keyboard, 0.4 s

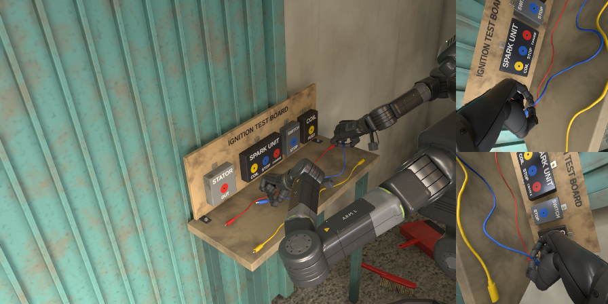R 338 865 1404, 2 87 49, -96 -12 25, 0, tips 17 37 106, 19 53 108, 7 45 63, -10 42 56, -22 42 51. L 42 865 1107, -49 87 -2, 24 12 -96, 0, tips 17 -38 106, 20 -51 107, 6 -45 63, -10 -42 56, -22 -41 51. Base. Camera 925, -5 52 86, 99 10 0

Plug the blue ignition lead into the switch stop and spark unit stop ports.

R> a39 r12 s14 k1 q15 j3 L> d25 r12 w49 i4 e15 l2 thumb 0 2 2 index -1 -2 1 middle 0 0 1
